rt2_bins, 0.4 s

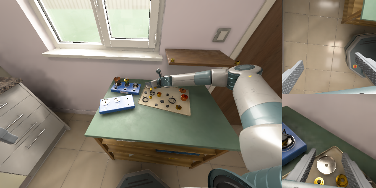R 808 -209 837, 78 26 -58, 32 -95 0, 65. L 331 466 1025, 0 0 -100, 0 -100 0, 128. Base. Head -10 43. Camera 136 -13 1355, 72 -12 -69, -17 -99 0

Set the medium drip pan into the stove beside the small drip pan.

0 129 130 106 128 128 128 132 128 128 128 128 128 128 0 128 128 128 128 128
